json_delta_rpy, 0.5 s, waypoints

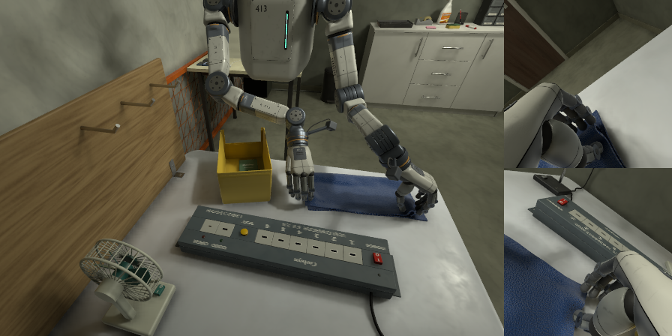R 420 177 749, 20 17 -96, 96 15 23, 24, tips 15 27 124, 21 67 125, 4 66 125, -12 67 122, -28 69 109. L 414 455 745, 6 9 -99, -5 -99 -9, 24, tips 15 -28 124, 21 -66 125, 4 -66 125, -13 -67 122, -28 -69 109. Camera 959 167 1259, -75 -22 -62, -25 97 -3

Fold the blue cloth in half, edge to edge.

{"right": {"grip": 0.26, "thumb": {"thumb_x": 0.0, "thumb_y": -0.2, "thumb_z": 0.0}, "index": {"index_x": 0.0, "index_y": 0.4, "index_z": 0.1}, "middle": {"middle_x": -0.2, "middle_y": 0.7, "middle_z": 0.0}, "ring": {"ring_x": 0.0, "ring_y": 0.3, "ring_z": 0.0}, "little": {"little_x": -0.2, "little_y": -0.1, "little_z": 0.0}}, "left": {"position": {"x": -0.1, "y": 0.0, "z": -0.4}, "grip": 0.08, "thumb": {"thumb_x": 0.1, "thumb_y": -7.2, "thumb_z": 0.1}, "index": {"index_x": 0.0, "index_y": 9.6, "index_z": 0.1}, "middle": {"middle_x": 0.0, "middle_y": 9.2, "middle_z": 0.1}, "ring": {"ring_x": 0.0, "ring_y": 9.2, "ring_z": 0.0}, "little": {"little_x": 0.0, "little_y": 10.4, "little_z": 0.0}}}
